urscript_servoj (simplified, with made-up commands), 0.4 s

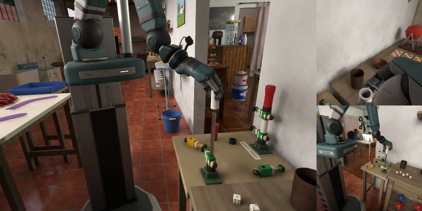R joints -37 26 138 -34 49, 427 324 315, 1 58 -82, 100 1 2, 16, tips 15 30 124, 21 61 126, 4 62 126. Torso joints 772. Base. Camera 856 -30 467, -88 34 -33, 37 93 -4
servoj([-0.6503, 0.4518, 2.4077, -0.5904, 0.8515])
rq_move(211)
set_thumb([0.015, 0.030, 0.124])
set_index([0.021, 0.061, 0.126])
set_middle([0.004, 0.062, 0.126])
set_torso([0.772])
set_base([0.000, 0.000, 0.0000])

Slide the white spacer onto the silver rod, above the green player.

servoj([-0.6508, 0.5060, 2.3874, -0.6096, 0.8031])
rq_move(250)
set_thumb([0.017, 0.048, 0.118])
set_index([0.020, 0.049, 0.122])
set_middle([0.005, 0.056, 0.123])
set_base([0.000, 0.000, -0.0004])
